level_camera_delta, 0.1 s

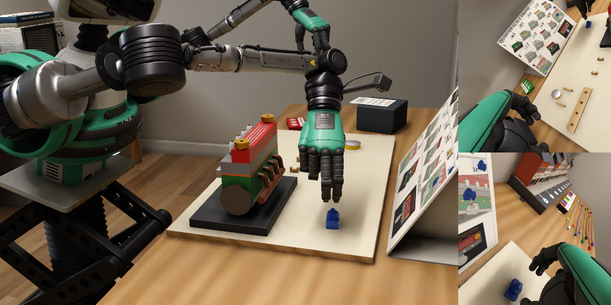R 160 369 820, -1 100 0, -19 0 -98, 43, tips 15 18 124, 24 75 125, 6 76 125, -10 40 66, -21 39 60. L 211 235 1395, 1 100 0, -62 0 78, 35, tips 16 -22 124, 23 -72 125, 6 -72 125, -9 -40 66, -21 -39 60. Base. Camera 1256, -2 34 94, 100 6 0

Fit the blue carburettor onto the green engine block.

R500510498500504500499t500500500i500501500m501500500r500500500l500500500 L499500500500500500499t500500500i500500500m500500500r500499500l500500500 B500500500
